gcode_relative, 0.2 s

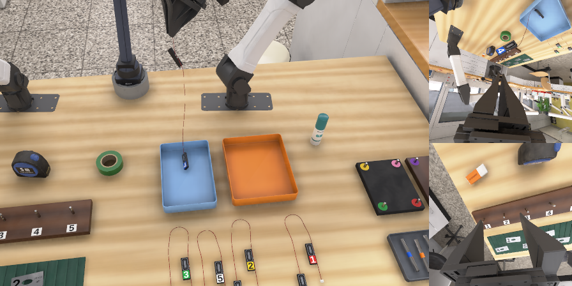R 399 -295 921, -6 -2 -100, -3 100 -2, 75. L 145 144 1092, 38 -59 -72, 84 54 0, 6. Camera 834 208 1566, -63 3 -77, 2 100 1

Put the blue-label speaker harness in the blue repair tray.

T2 G91 G1 X-3.4 Y-1.5 Z-1.7 A0.2 B0.3 C-0.9 S2.7
